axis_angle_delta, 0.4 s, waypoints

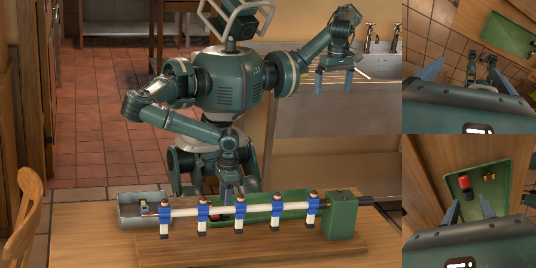R 430 -195 67, 1 0 -100, -99 16 -1, 44. L 345 234 371, 0 0 -100, 0 -100 0, 110. Base. Camera 1870 -972 984, -83 39 -39, 41 91 5

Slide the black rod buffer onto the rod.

right position: 0.3 0.1 -4.6; rotation: 0.03 0.10 0.99 0.5
left position: 0.0 0.0 0.0
base: 0.0 0.0 0.0
